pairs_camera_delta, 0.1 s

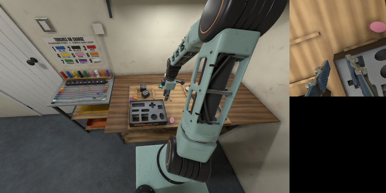R 160 -1 748, 0 63 78, 1 78 -63, 41. Base. Camera 724, 0 -63 -78

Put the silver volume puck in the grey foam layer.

position x=+44 y=-24 z=+19 rotation rx=+0.2 ry=+0.9 rz=+0.9 grip=+2 | base forward=+0 left=+0 turn_left=+0.0
